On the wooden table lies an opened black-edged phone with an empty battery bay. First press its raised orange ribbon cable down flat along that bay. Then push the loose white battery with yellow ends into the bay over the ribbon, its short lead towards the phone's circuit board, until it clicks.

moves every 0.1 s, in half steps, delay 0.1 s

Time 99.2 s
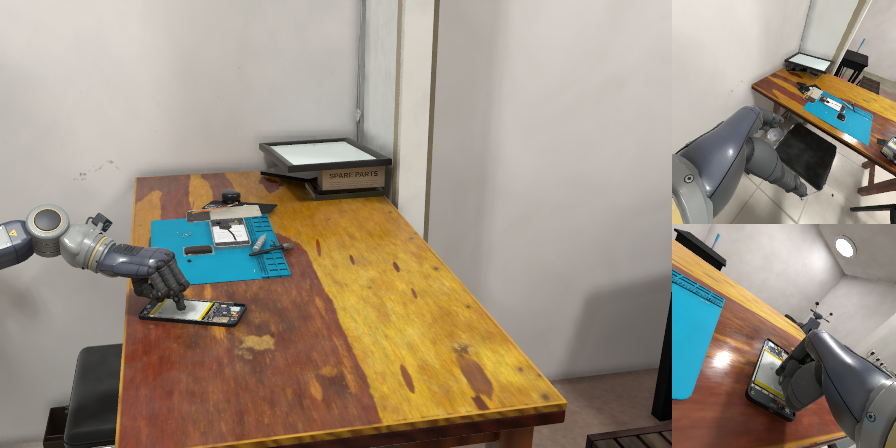C520 R435639538550586493585450487000t521544580i517547624m506544575r490540566l478539560e323625502 L315581608561572466456495410096t515512623i521394624m504394625r487393622l472396602e236613602

R502524498
R502528498
R504528498i500502501
hold
hold
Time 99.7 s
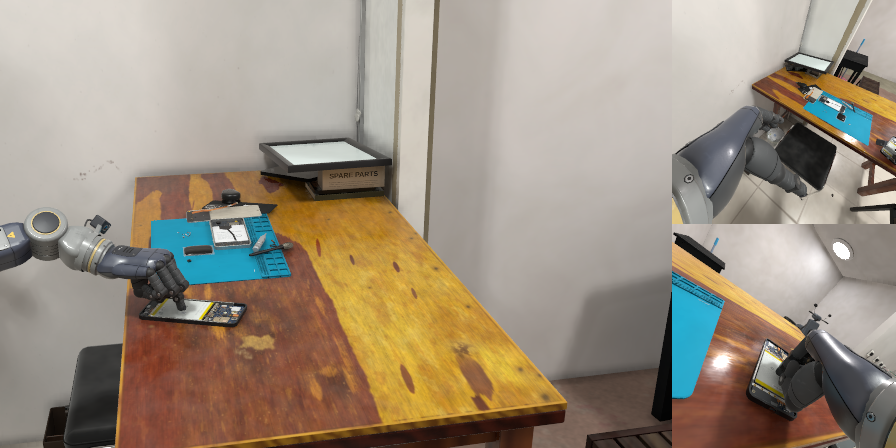C520 R435639538552585493584448487000t521544580i517549625m506544575r490540566l478539560e323625502 L315581608561572466456495410096t515512623i521394624m504394625r487393622l472396602e236613602

hold
Ri500498499
Ri500497499
Ri500498499
R500524496i501494498
R500518496i501496499
R500504496i501495498
R498486496i501494498
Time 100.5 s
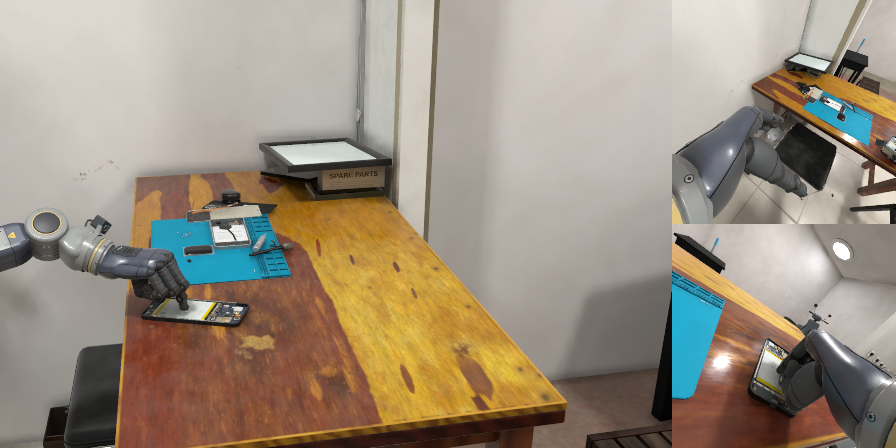C520 R436639538551585493585448488000t521544580i517551626m506544575r490540566l478539560e323625502 L315581608561572466456495410096t515512623i521394624m504394625r487393622l472396602e236613602

R488464496i500496499
R474444493500500498500i500497499
R452440487500500496500i500501500
R430444480500500494500
R417446476498500492500i500502501
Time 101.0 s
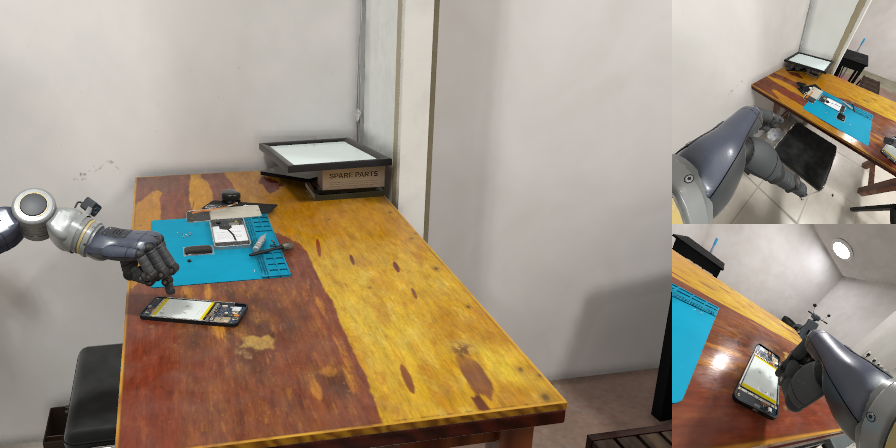C520 R430630537551586493585449487000t521544580i518545624m506544575r490540566l478539560e320625502 L316581607561572466456495410096t515512623i521394624m504394625r487393622l472396602e236613602

R413450474498500492500e408486496
R423458478500500494500e416484498
R444468483500500494500i499502501
R466482491
R486492494
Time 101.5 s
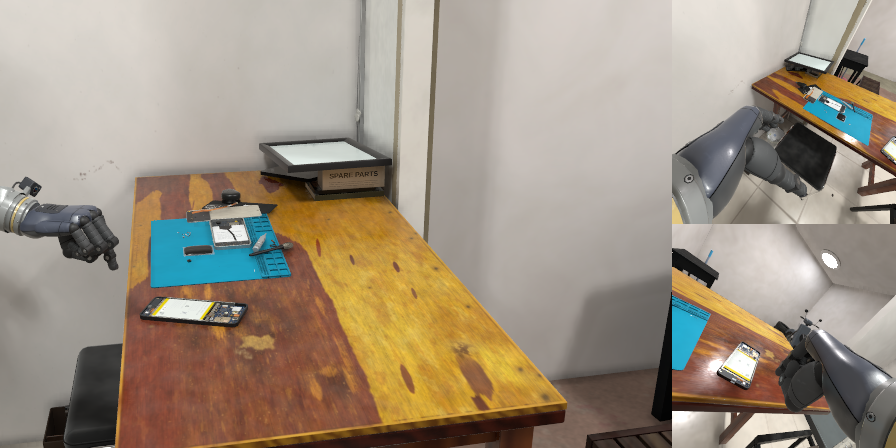C520 R411618531556583492582444488000t521544580i518547624m506544575r490540566l478539560e298622500 L315581607561572466456495410096t515512623i521394624m504394625r487393622l472396602e236613602

hold
hold
hold
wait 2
R500502500
hold
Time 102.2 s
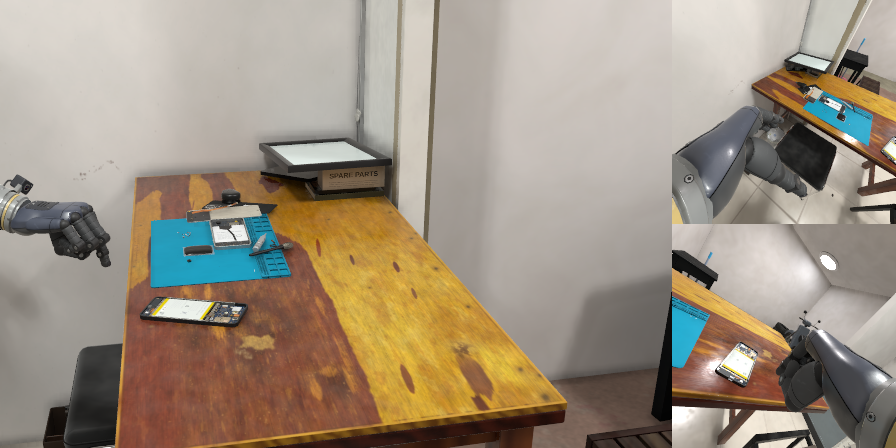C520 R409616530557582492581443488000t521544580i517548625m506544575r490540566l478539560e296621500 L315581608561572466456495410096t515512623i521394624m504394625r487393622l472396602e236613602

hold
hold
hold
hold
hold
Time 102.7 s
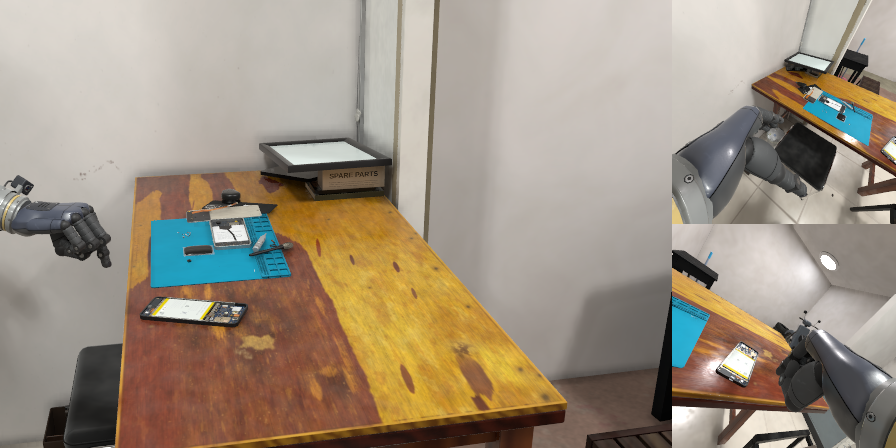C520 R409617530557582492581443488000t521544580i517548625m506544575r490540566l478539560e296621500 L315581608561572466456495410096t515512623i521394624m504394625r487393622l472396602e236613602

hold
hold
hold
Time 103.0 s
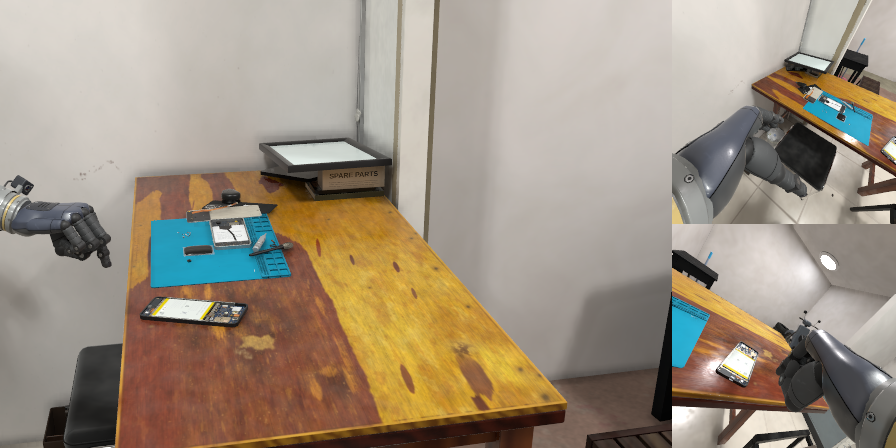C520 R409617530557582492581443488000t521544580i517548625m506544575r490540566l478539560e296621500 L315581608561572466456495410096t515512623i521394624m504394625r487393622l472396602e236613602

hold
hold
hold
hold
hold
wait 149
done
